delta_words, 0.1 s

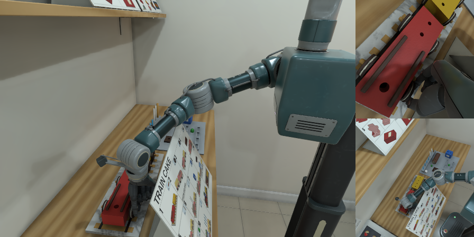R -118 570 506, -1 90 -44, 11 43 89, 7, tips 15 31 125, 16 62 125, 7 44 74, -10 40 67, -21 39 60. Base. Camera 615, 1 43 90, 100 -3 0

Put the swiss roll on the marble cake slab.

R left 3 down 1 tipaway 0t500501500i500500500m500501500r500500500l500500500 B500500500
